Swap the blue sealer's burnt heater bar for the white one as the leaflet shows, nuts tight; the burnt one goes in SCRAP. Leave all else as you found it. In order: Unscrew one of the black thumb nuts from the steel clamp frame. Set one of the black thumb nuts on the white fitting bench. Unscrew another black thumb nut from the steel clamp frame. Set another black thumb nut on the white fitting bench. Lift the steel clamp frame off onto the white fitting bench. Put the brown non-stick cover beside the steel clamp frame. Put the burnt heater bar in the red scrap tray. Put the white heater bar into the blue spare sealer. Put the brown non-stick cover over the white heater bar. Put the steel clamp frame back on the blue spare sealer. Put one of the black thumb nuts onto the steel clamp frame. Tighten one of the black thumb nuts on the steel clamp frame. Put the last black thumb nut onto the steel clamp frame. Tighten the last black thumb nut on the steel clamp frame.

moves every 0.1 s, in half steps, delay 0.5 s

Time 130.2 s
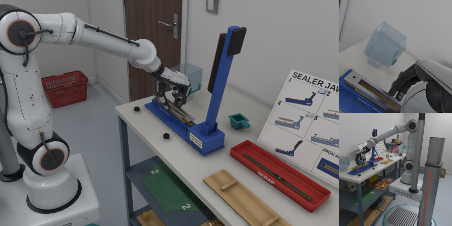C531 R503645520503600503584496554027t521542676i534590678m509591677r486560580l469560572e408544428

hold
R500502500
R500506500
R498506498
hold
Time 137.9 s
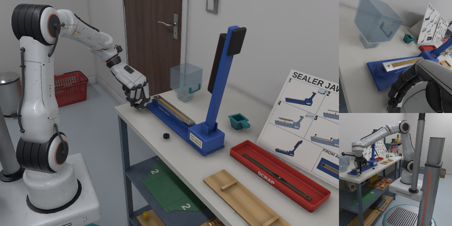C531 R463654536500600500593500463016t522550675i533586678m509586677r486560580l469559572e412547451

R529432508
R556448519
R577472528
R583492529
R574502524
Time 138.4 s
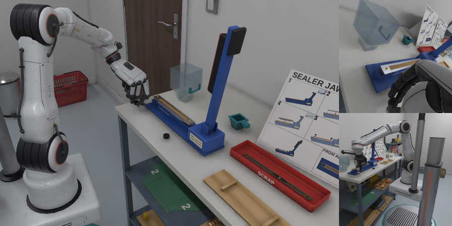C531 R464649536500600500593500463016t522550675i533586678m509586677r485561579l469559572e412546449

R549514514
R523522507
R506516503
R500506498
hold
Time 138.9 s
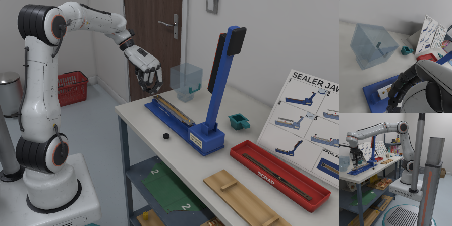C531 R479638542499600500593501463016t522550675i533586678m509586677r485561579l469559572e416548454

hold
R500502498
R500506498
R500508498
R500506498
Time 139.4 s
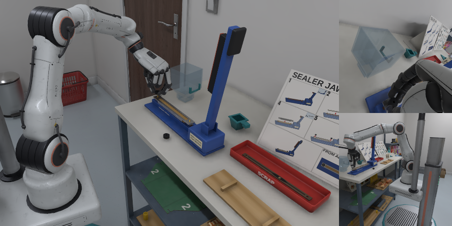C531 R486642545499600500593500463016t522550675i533586678m509586677r485561579l469559572e419550458

R501506496
R499506496500502500500
R498504498500516500500
R500500500500534500500
R500500500500550500500
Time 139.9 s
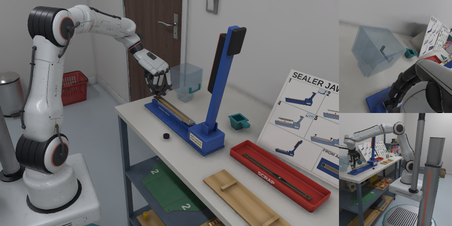C531 R486643545500600500593500463016t522550675i533586678m509586677r485561579l469559572e419550459

R500500500500560500500
R502500500500564502500
R502500498500562502500
R500500498500554502500
R500500500500540502500
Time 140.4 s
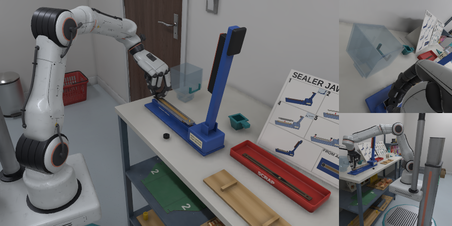C531 R486644545500600500587500452015t522549675i533586677m509586677r485561579l469559572e420552462

R500500500500522502500
hold
hold
R498496498
R498492498t502513497i499493498
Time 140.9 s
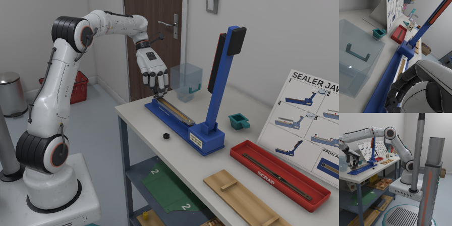C531 R487644545501600500548500412015t521549675i533586677m509586677r485561579l469559572e427561477

hold
hold
hold
Rt501510497i499494498m500495498
Rt500503499i500498499m500498499
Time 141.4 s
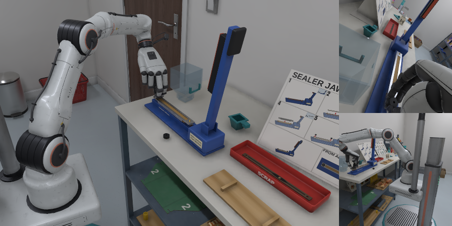C531 R487644545500600500540500408015t521549675i533586677m509586677r485561579l469559572e429564479

Rt500499500i500501500m500501500
Rt500499500i500501500m500501500
Rt500498500i500502500m500501500
Rt500498500i500502500m500502500
Rt500493500i500505500m500506500r500499502l500499502
Rt500492500i500506500m500506500
Ri500504500m500503500r500497508l500499506
Rr500498505l502496506
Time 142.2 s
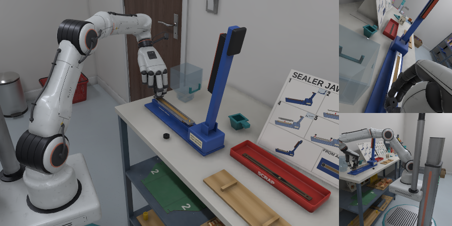C531 R487644545500600500540500408019t521548676i534588678m509589678r485561579l469559572e429564479

R504498501r501496506l502498507
R526500519r500498505l501499506
R542502534
R514504520t500499500r500500503
R474500497r500501502l501500501
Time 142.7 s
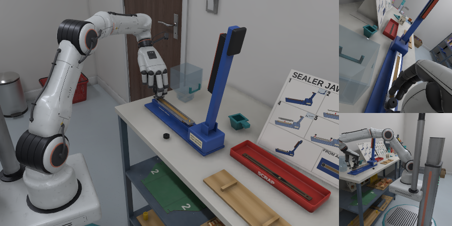C531 R487644545500600500540500408034t521539676i534594678m509595678r486558585l468558577e429564479

R450496481502500498500r500501502
R441498476
R445498477m500493498
R457498476
R507498481i498493499m500499500
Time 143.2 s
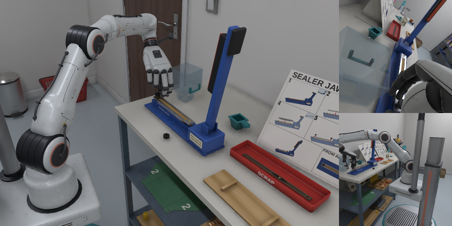C531 R491644550500600499540499408036t521539676i534594678m509597678r486556592l470556584e433569484

R558498491i498495499m500501500
R572498521i499499500
R553500545i500501500m500501500
R510500532
R472500498
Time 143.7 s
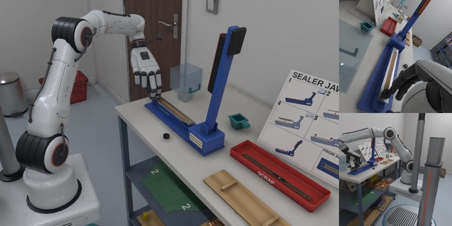C531 R480644544501600500540500408035t521538676i534596678m509593677r486557593l470556584e426561477

R450496481
R442498478
R445498477m499493499
R457498476
R505496480i499493499m500499500
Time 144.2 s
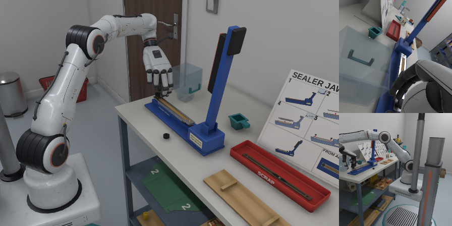C531 R491644550500600499540499408036t521538676i533594678m510597678r486557593l470556584e433569484

R556498491m500501500
R572500521i500499500
R555500545i500501500m500501500
R510500532
R470498500
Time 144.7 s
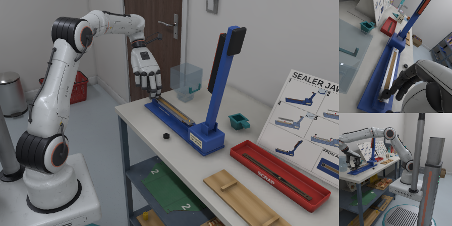C531 R480644544500600500540500408035t521538676i533596678m509593678r486557593l470556584e426561477

R450494481
R443498477
R445498477m499493498
R455498476
R505498480i499494499m500499500
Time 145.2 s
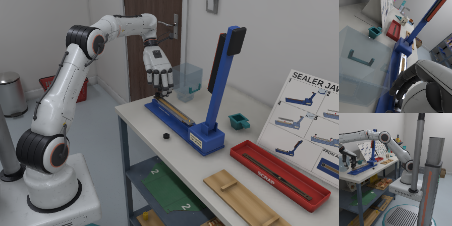C531 R491644550500600499540499408036t521538676i533594678m509596678r486557593l470556584e433569484

R556498491i500496499m500501500
R572498521i500499500
R555500545
R510502532
R470500500i500501500
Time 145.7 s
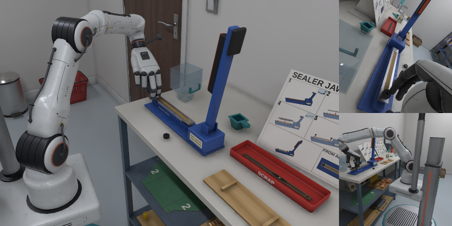C531 R480644544500600500540500408035t521538676i534596678m509593677r486557593l470556584e426561477

R448494481
R443496477
R445498477m500493498
R457498476i499496500m500497500
R503498480i499493499
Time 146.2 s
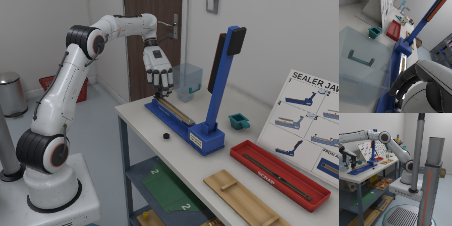C531 R491645550500600499540499408036t521538676i534594678m509596678r486557593l470556584e433569484

R556498491m500501500
R572500521i500499500m500501500
R558500548i500501500
R529500538
hold
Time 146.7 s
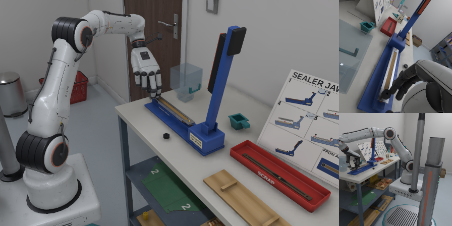C531 R480644544500600500540500408035t521538676i534595678m509594678r486557593l470556584e426561477

R498496498
hold
hold
hold
hold
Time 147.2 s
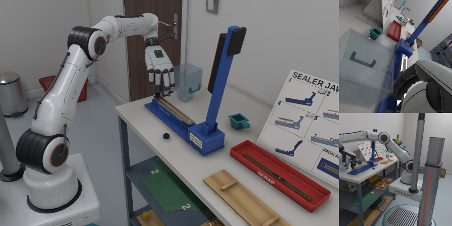C531 R494645551499600499539500408035t521538676i534594678m509595678r486557593l470556584e434570485

R498496498
hold
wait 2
R479498491
R458500484
R448498479
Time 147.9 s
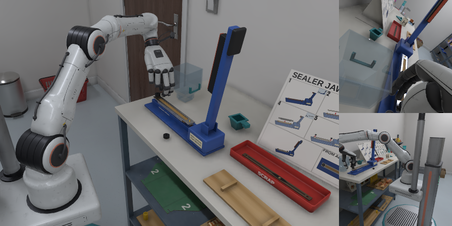C531 R493644551500600500540500408035t521538676i534594678m509595678r486557593l470556584e433570485

R442498478
R446498477m499493498
R457500476
R507498481i498493499m500499500
R558496491i499495499m500501500
R572498521i500499500
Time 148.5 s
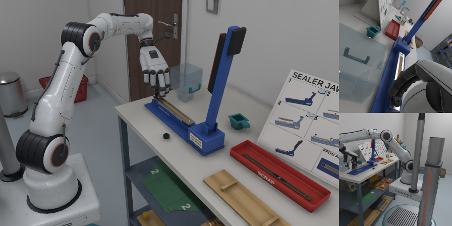C531 R487644548500600500540500408038t521538676i534594678m510600679r486557593l470556584e430565481

R555500545
R512502532i500501500
R472500498i500501500
R448494481m500499500
R440496478
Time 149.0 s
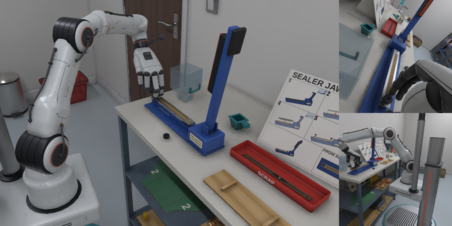C531 R485644544500600500540500408035t521538676i533594678m509594678r486557593l470556584e428562477

R446498479m500493498
R457500476m500497499
R505498480i499493499m500500501
R558496491m500501501
R574498522i500499500
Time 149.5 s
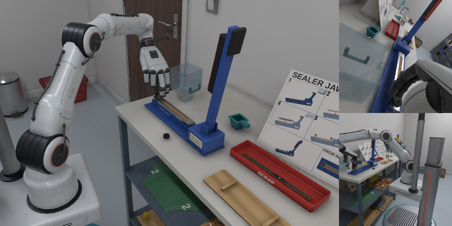C531 R487644548500600500540500408038t521538676i533594678m509600679r486557593l470556584e430566481

R555500545
R508502531i500501500
R470500498
R448494481
R440496478
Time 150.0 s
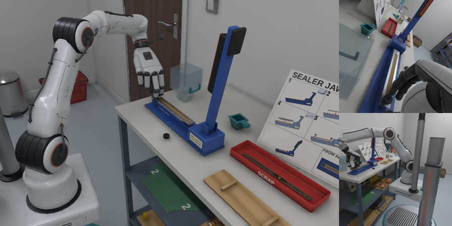C531 R485644544500600500540500408035t521538676i534594678m509595678r486557593l470556584e428562477

R444498479m499493497
R457500476m500497498
R505498480i499493499m500499500
R556498491i499495499m500501501
R572498521i500499500
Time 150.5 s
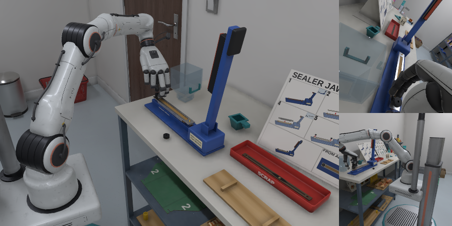C531 R487644548500600500540500408038t521538676i534595678m510600680r486557593l470556584e430566481

R555498545
R510500532i500501500
R470500500
R448496481
R440498478
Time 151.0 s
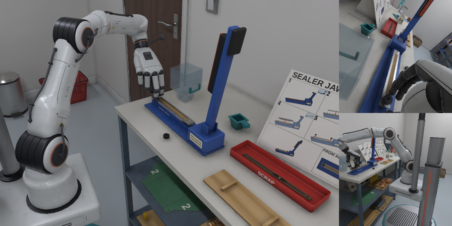C531 R485644544500600500540500408035t521538676i534594678m509594678r486557593l470556584e428562478

R443498477m499493498
R455498476
R505498480i499493499m500499500
R558498491m500501500
R572500521i500499500
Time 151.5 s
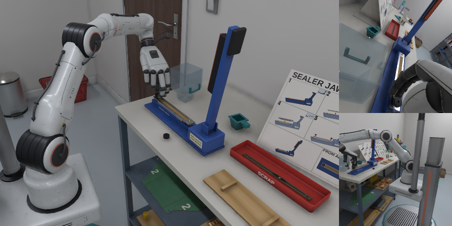C531 R487644548500600500540500408038t521538676i533594678m510600679r486557593l470556584e430566482

R552498547i500501500
R508500531
R470500498
R448496481
R440496478
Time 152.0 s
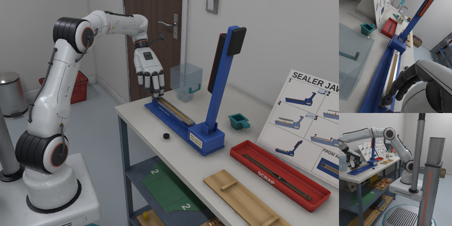C531 R485644544500600500540500408034t521538676i534594678m509594678r486557593l470556584e428562478

R443498477m500494499
R455498476
R503498480i499493499
R552498487m500501500
R547500492i500499500m500501500
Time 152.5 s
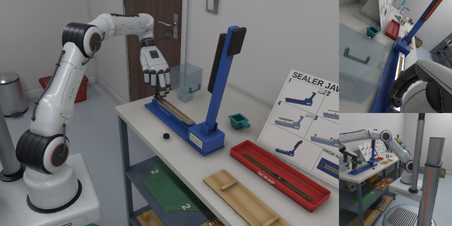C531 R488644548500600500540500408038t521538676i534594678m509600679r486557593l470556584e430566482

Ri500501500
R498498498
hold
R502496502
R521496527
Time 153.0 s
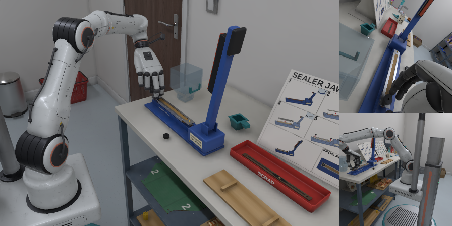C531 R485644543500600500540500408035t521538676i534594678m509594678r486557593l470556584e428562477

R534498547
R510502530
R472500498
R450496481
R442498478m499496499
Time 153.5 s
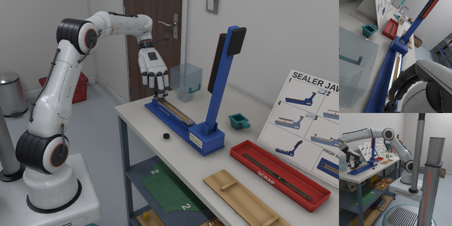C531 R488644543500600500540500408035t521538676i534594678m509595678r486557593l470556584e429563478

R446498477m499493498
R457498476
R505498480i498493499m500499500
R558498491i499495499m500501500
R574500522i500499500
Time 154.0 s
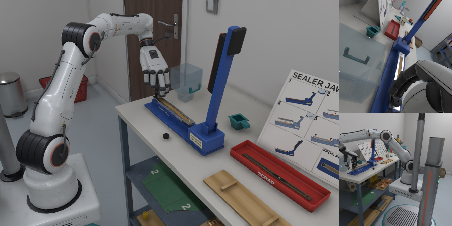C531 R487644548500600500540500408038t521538676i534594678m510600679r486557593l470556584e430566481

R555500545m500501500
R510500532i500501500
R470498498i500501500
R448496481
R441498476m499495499
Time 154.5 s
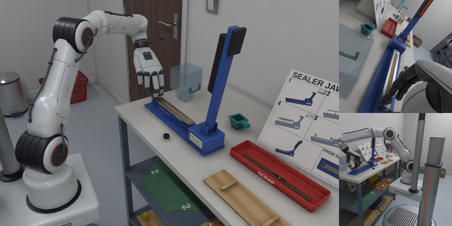C531 R485644544500600500540500408035t521538676i533594678m509594678r486557593l470556584e428562478

R445498477
R457498476
R504498482i499493499
R558498491m500501500
R574500520i500499500
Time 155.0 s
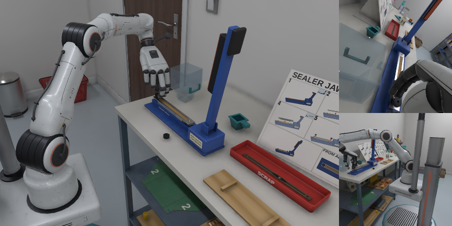C531 R487644548500600500540500408038t521538676i533594678m510600679r486557593l470556584e430566481

R555498545i500501500
R508500531
R470500500
R450496481m500499500
R442498478
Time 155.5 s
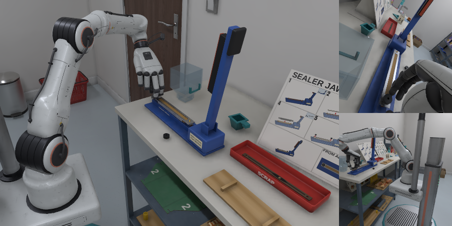C531 R485644544500600500540500408035t521538676i534594678m509594678r486557593l470556584e428562478

R445498477m500493498
R455498476m500496499
R502498482i499493499m500499500
R556498491m500501501
R572498521
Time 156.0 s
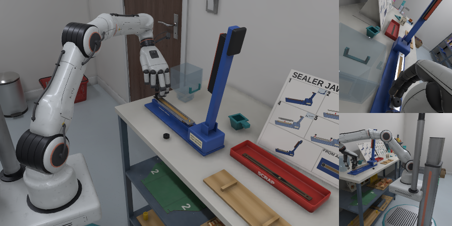C531 R487644548500600500540500408038t521538676i534594678m509600679r486557593l470556584e430566481

R555498545i500501500m500501500
R510502532
R470500498
R448494481
R440496478m499496499
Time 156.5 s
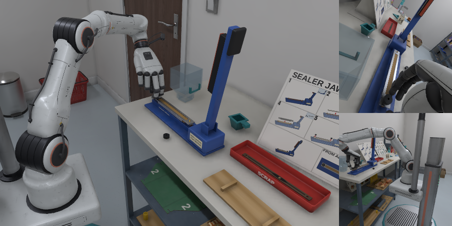C531 R485644544500600500540500408034t521538676i534594678m509594678r486557593l470556584e428562478

R442498478m499494498
R455500476
R500498486i498493499
R547498498500498500500i499495499m500500501
R544500500500480502500i500498500m500501501
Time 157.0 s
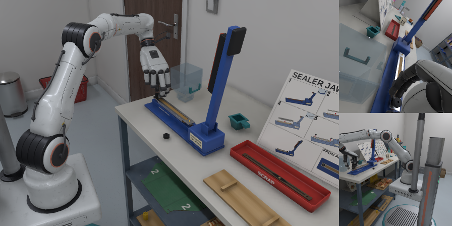C531 R488644548500600500540500408038t521538676i534594678m510600679r486557593l470556584e430566481

R514498498500460502500
R499494496500440498500i500501501
R494496497500426498500i500501500
R494496497500422498500
R494496497502422498500
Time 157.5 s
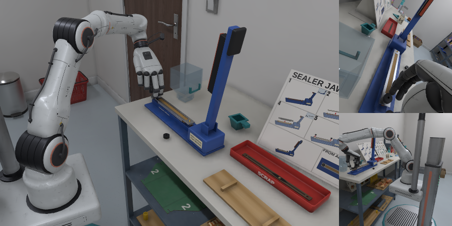C531 R485644544501600500540500408035t521538676i533594678m509594678r486557593l470556584e428562478

R495496495502434498500
R497496496502450498500
R496498498502472498500
hold
hold
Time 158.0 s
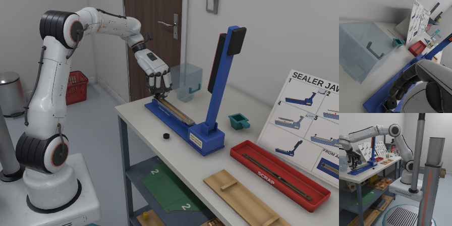C531 R487644544499600499583500444035t521538676i534594678m509595678r486557593l470556584e422553465

hold
R500500498t500502500i500498500m500497499
Rt500507500i500492500m500491499
Rt500511500i500488500m500488500
Rt500510500i500493500m500490500
